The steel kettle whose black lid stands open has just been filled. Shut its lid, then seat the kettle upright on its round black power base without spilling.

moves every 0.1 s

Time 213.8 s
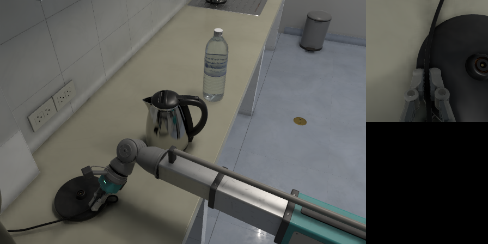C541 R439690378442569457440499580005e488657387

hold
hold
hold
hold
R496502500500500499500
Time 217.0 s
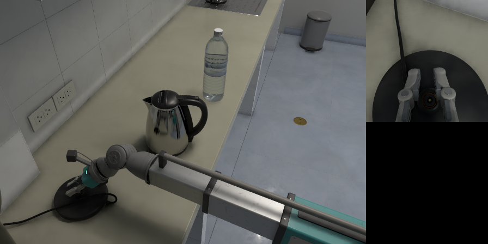C541 R421684388419557488486500599015e482657383

hold
hold
R500506500501500496500
R500511500502500492500
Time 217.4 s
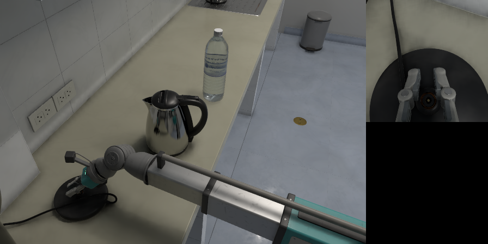C541 R421686388421561489486500599015e482657382

R499511500501500492500
R501508500501500493500
R503505501
R505502501500500498500
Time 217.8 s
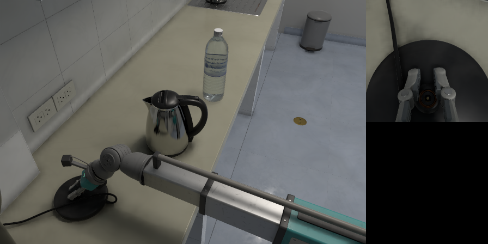C541 R421689388426567490486500599015e479657382

R508501502
R511500503
R514500505
R515500506
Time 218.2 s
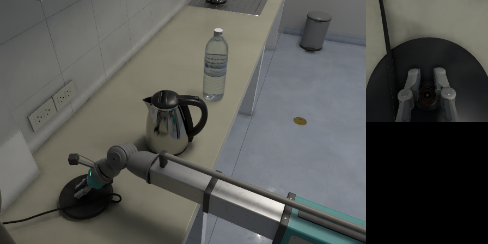C541 R426689390427567490486500599015e483657383

R510500504
R504500501
hold
hold
R505500501
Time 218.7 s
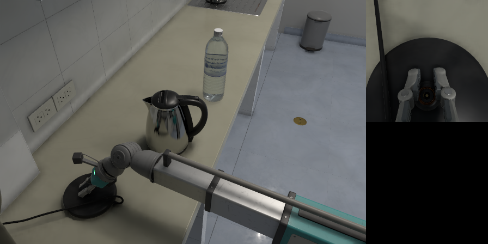C541 R428689391427567490486500599015e485657384

R509500503
R514500505
R517500507
R519500508
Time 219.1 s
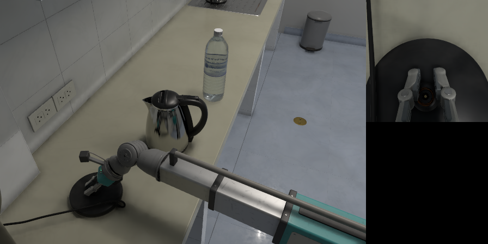C541 R433689392426567490486500599015e490657385

R519500508
R520500507
R520500507
R520500508
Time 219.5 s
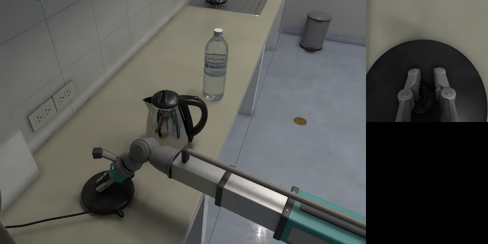C541 R441689396426567490486500599015e498657388

R518500507
R517500507
R515500506
R512501504
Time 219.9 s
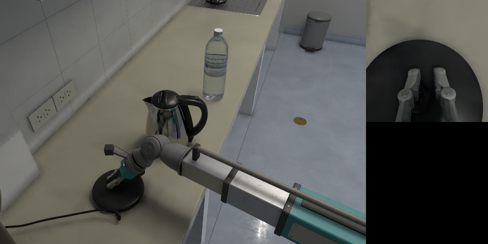C541 R449689399426567490486500599015e505657390

R508500503
R504500502
hold
hold
R500499500
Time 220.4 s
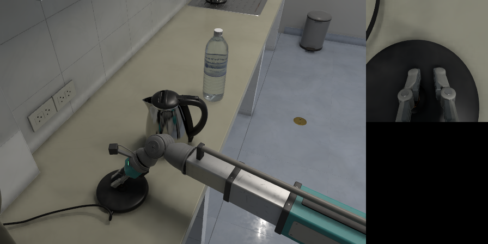C541 R451689399427567490486500599015e507657390

R500495500e500495500
R500489500e500489500
R500483500e500483500
R500478500e501480500
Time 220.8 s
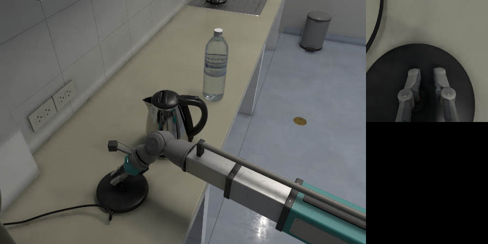C541 R451685399427567490486500599015e507652390

R500474500e502478500
R500471501e503478500
R500472500e502478500
R500473500e501478500
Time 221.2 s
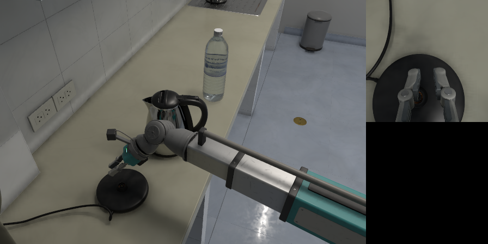C541 R451676399425566490486500599015e508642391

R500474500e501478500
R500475500e500478500
R500474500e501478500
R500474500e501478500
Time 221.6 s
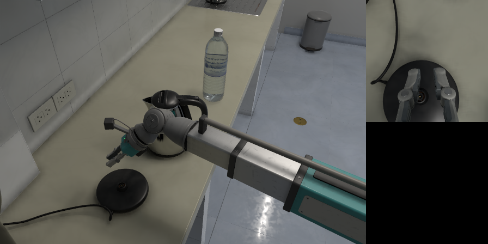C541 R451664399425566490486500599015e507632390

R500475500e500478500
R500474500e501478500
R500474500e501478500
R500473500e501478500
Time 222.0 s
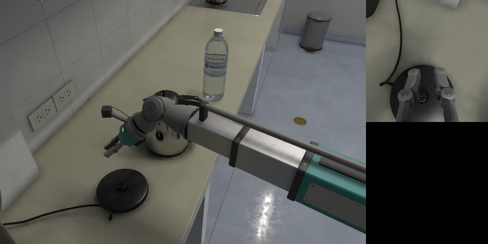C541 R451654399425566490486500599015e507622391

R500474500e501478500
R500474500e500478500
R500476500e500478500
R500479500e498478500
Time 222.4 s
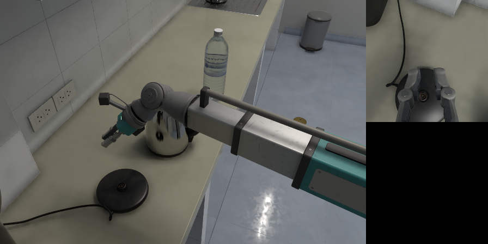C541 R451645399426566490486500599015e507612391

R500485500e498483500
R500492500e499492500
hold
hold
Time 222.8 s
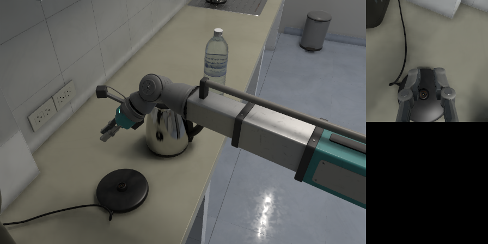C541 R451640399427567490486500599015e507608390

R505500506500501501540
R512499514499501501540
R518497520499501502540
R521497524499502502540
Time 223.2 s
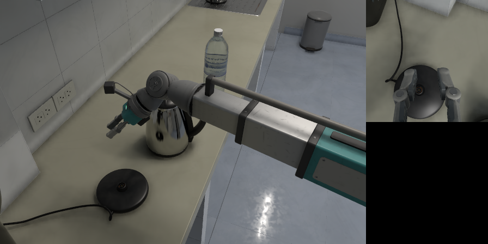C541 R455640405425566490488500599028e512608395

R526496528499502502540
R530496532499502502534
R534495534499503503500
R537495535500503504500
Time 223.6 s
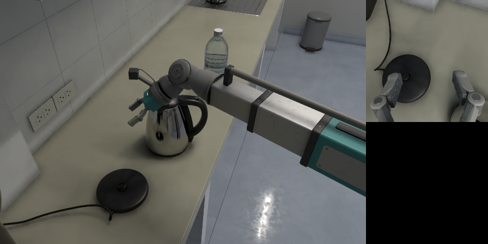C541 R468638418422563492491502600061e524608405

R539495535500503504500
R540494534500504504500
R541494532500504505500
R541494530500503505500
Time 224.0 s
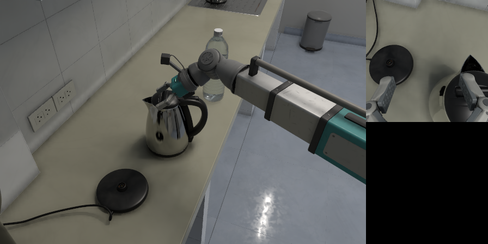C541 R486636433418557496496501600070e541608416

R539494528500503504500
R536495524501503504500
R532495520501503503500
R528495517501503503500
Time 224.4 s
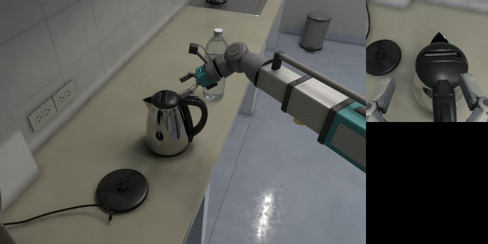C541 R502633444415552500501501600070e557608423

R522496513
R516497509500501502500
R508498505
R502500502
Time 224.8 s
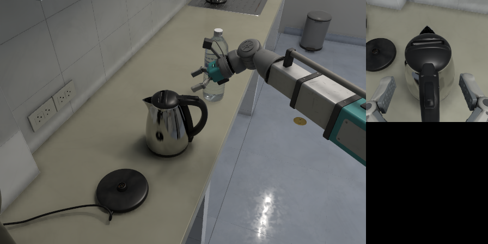C541 R510632448413550502502500600070e564608426

hold
R500500500
hold
R500504500e500505499
R500511500e500512499
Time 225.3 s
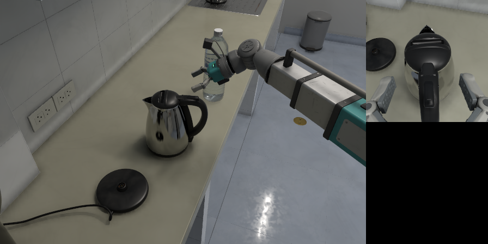C541 R510633448413550502502500600070e564608426

R500519500e499518499
R500525500e499521499
R499528500e498522499
R499528500e498522499
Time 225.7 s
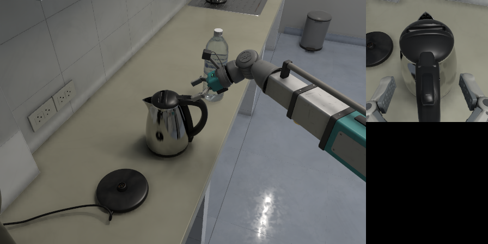C541 R510641448414551502503500600070e563617426

R500526500e499522499
R501525500e500522499
R500525500e500522499
R500524500e500522499
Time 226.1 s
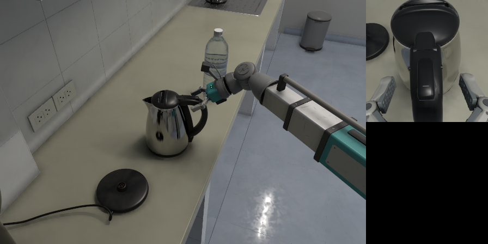C541 R509653448414551502502500600070e563627426

R500519500e502522499
R500511500e502514499
hold
hold
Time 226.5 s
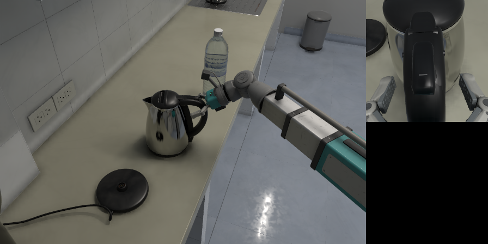C541 R509658449413550502502500600070e564634426

hold
hold
R496500500
R493500500501501500460
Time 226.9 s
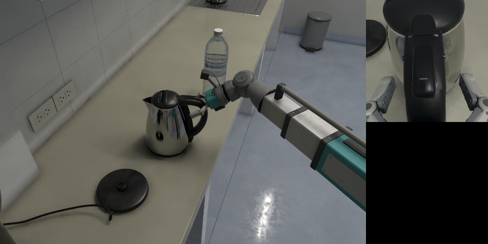C541 R508658449413550502503500600070e563633426

R491500500501501500460
R491499499500500500460
R495499500500500500460
R499500500500500500460
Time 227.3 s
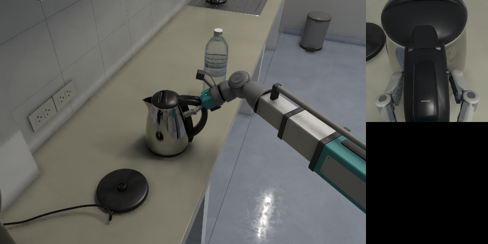C541 R505658448413550503503500600046e560633426

R500500500500500500460
R500500500500500500460
R500500500500500500468
hold
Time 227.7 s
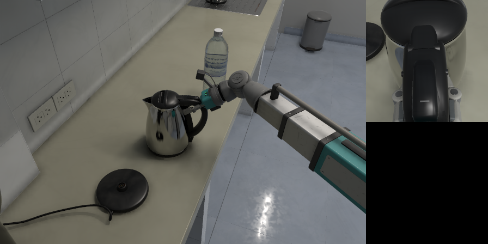C541 R505658449413550503503500600024e560633426

hold
hold
R500497500
R499490500e501491500
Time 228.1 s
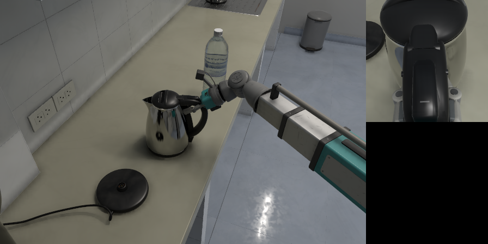C541 R505658449414551503503500600022e560633426

R500480500e501483500
R501472499e502478500
R502469499500500504500e504477499
R501473499e504480500
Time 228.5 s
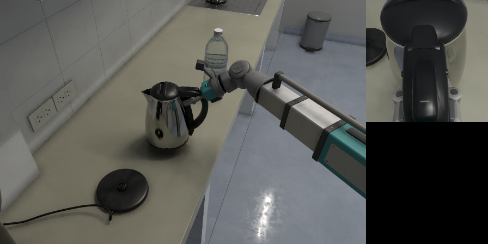C541 R505648449414551503503500600022e560624426

R501482499e501488500
R501492500e501497500
hold
R501496500500500503500
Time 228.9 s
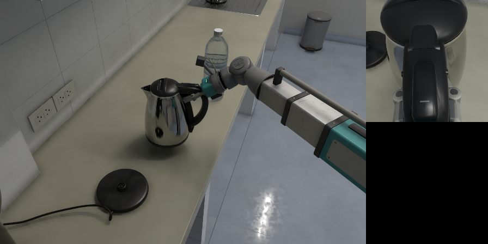C541 R505646449414551503503500600022e560621426

hold
R502496499500500503500
R500496497
R498495493500501503500
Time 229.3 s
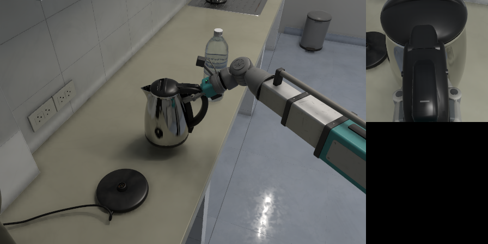C541 R505646448413550503503500600022e560622426

R494495487500502503500
R491496480500502503500
R486496473500503503500
R483495468500504502500
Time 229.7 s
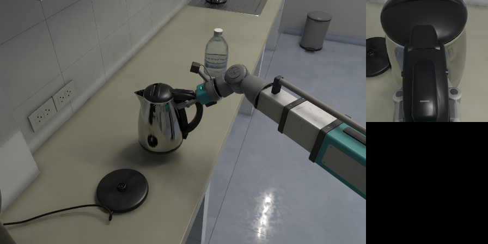C541 R500646439413549508508499600022e557622417

R481495464499504502500
R479496460499504503500
R477496458500505503500
R476496456500505502500
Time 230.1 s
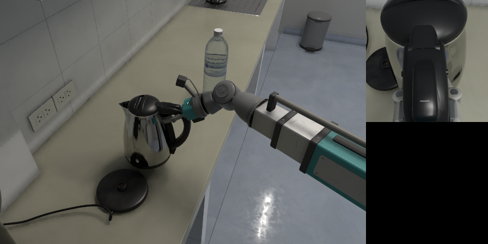C541 R489646421414549514516500599022e549622399

R477495456500505502500
R477495457500505502500
R478496459500505503500
R480496463499504503500
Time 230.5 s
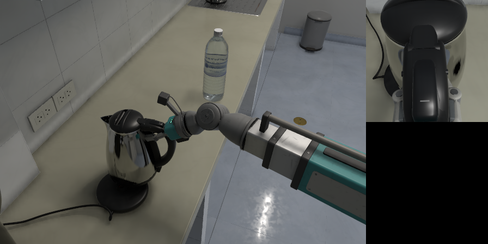C541 R480646405416550521524500597022e541622380

R483496468500503503500
R485496473500503502500
R488496478500503502500
R492496484
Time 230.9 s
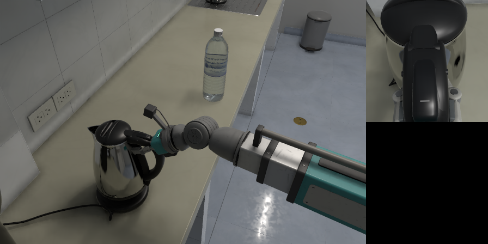C541 R472646392417550525529501596022e534622368

R497495491
R500495496501500503500
R501495499
hold
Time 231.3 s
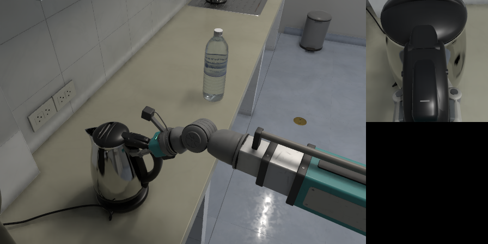C541 R472646391417549525529501596022e534622366

R501496500501500502500
hold
hold
hold
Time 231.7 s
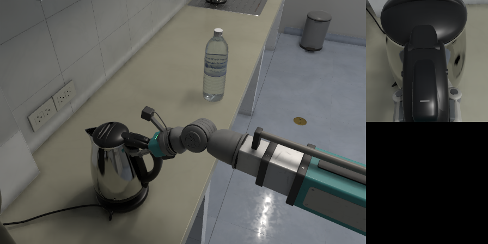C541 R472646391417550525529500596022e533622366

hold
R502495499
R502495499501500503500
hold
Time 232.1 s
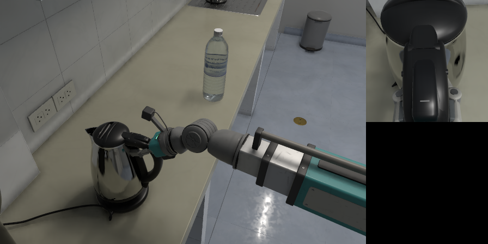C541 R472646391417549526529500596022e534622366

hold
hold
R501498499
R501505499e501508499
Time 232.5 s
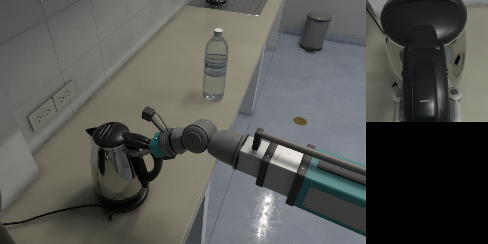C541 R472647391417549526530500596022e534622366

R501512499e501515499
R501515499e501517499
R501511500e500513500
Re500506500
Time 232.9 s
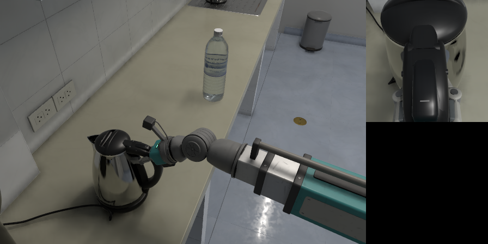C541 R472653391417549526530500595022e534629366

hold
hold
hold
R501495500e501496499
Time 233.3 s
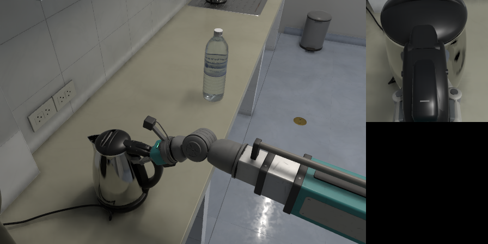C541 R472653391417549526530500596022e534629366

R501493500e501495499
Re499496500
hold
hold
